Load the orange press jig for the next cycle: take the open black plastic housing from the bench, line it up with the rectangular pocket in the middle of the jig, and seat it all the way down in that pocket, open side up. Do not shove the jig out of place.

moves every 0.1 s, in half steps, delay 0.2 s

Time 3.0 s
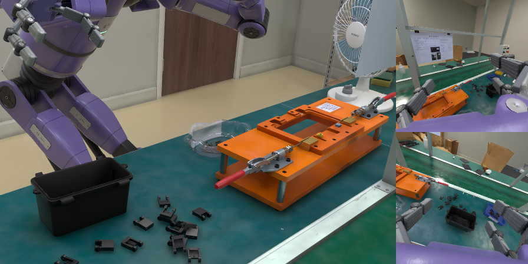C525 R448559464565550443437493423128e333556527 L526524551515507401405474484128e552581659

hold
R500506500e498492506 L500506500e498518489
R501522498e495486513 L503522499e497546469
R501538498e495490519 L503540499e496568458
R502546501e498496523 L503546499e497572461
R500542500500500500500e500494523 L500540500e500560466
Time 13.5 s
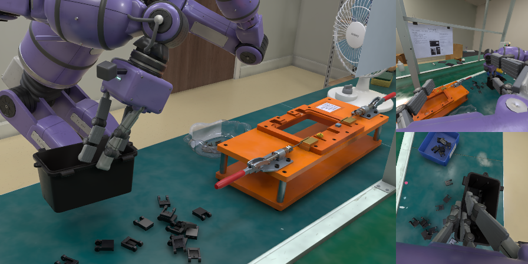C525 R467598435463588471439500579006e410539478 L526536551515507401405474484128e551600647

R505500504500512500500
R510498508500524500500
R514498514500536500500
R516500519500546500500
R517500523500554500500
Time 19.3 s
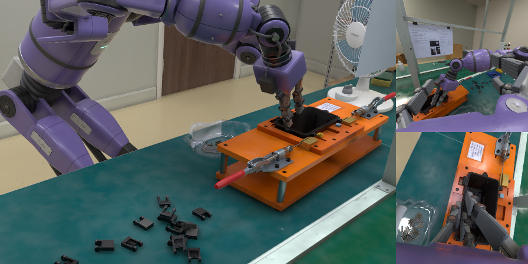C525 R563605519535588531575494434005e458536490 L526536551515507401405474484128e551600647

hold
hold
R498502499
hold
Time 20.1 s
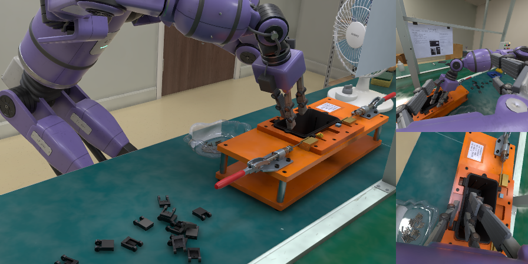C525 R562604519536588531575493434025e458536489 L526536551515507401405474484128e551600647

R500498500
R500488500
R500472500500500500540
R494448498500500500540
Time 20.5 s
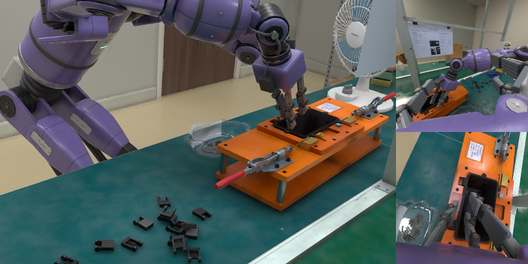C525 R562604519535588530575493434026e458535490 L526536551515507401405474484128e551600647

R486430497500500500540
R469418493500500500540e463480491
R453418489500500500530
R446434484
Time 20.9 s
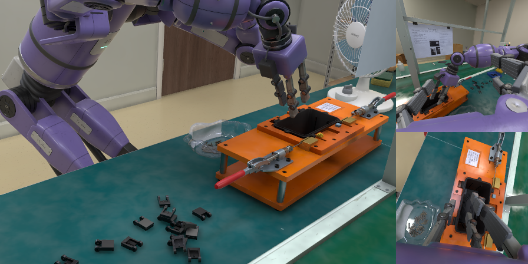C525 R560592519536588530574493434048e453531489 L526536551515507401405474484128e551600647

R449454488
R469478493
hold
hold
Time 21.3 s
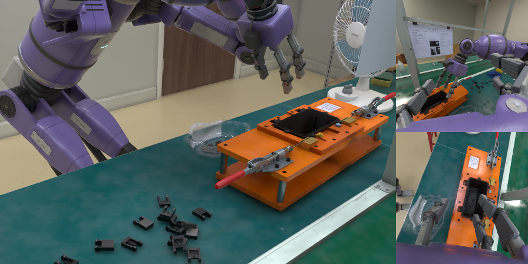C525 R550579516536588530574492433070e443528486 L526536551515507401405474484128e551600647

hold
hold
hold
R500500500
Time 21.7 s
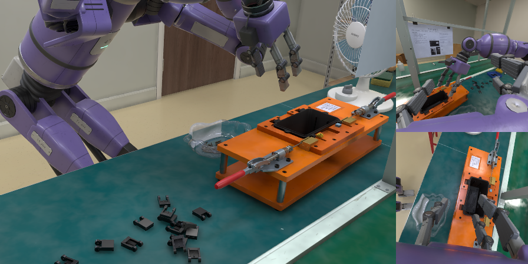C525 R549579515536588530574493434070e444529486 L526536551515507401405474484128e551600647

hold
hold
hold
hold
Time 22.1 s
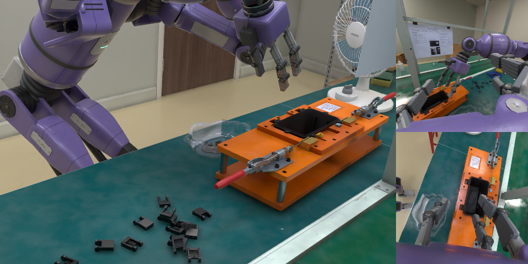C525 R549579516536588530574493434070e444529486 L526536551515507401405474484128e551600647

hold
hold
hold
hold
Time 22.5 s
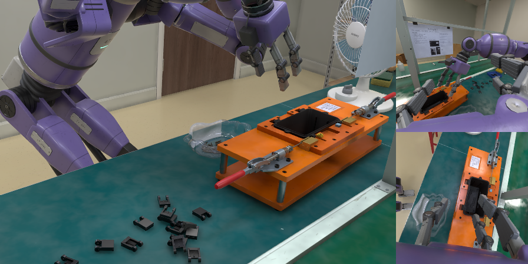C525 R549579516536588530574493434070e444529486 L526536551515507401405474484128e551600647

done
